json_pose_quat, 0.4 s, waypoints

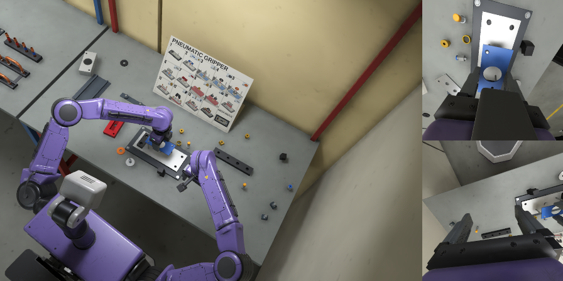R 444 -150 242, 0 0 -100, 0 100 0, 94. L 547 106 106, 0 1 -100, -99 -11 0, 55. Base. Camera -19 -331 1547, 44 17 -88, 58 -81 13
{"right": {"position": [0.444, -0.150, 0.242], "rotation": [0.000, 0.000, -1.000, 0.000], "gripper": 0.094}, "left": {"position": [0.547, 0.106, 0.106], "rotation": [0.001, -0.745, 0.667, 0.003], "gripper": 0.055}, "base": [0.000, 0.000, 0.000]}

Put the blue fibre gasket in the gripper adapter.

{"right": {"position": [0.443, -0.150, 0.242]}, "left": {"position": [0.547, 0.106, 0.076], "gripper": 0.045}}
